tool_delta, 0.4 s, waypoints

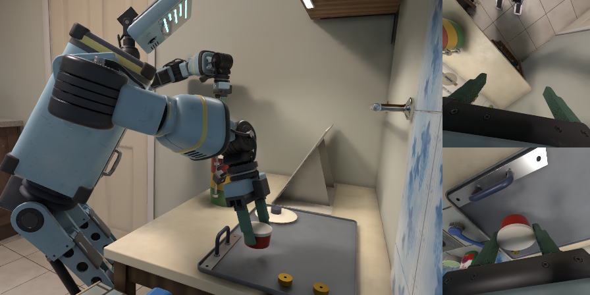R 91 280 604, 28 94 -20, 57 0 82, 62. L -3 51 1304, 0 100 0, -22 0 98, 110. Base. Camera 346, 1 16 99, 100 -4 0

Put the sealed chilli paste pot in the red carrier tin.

R555598390500500500498 L500500500 B500500500
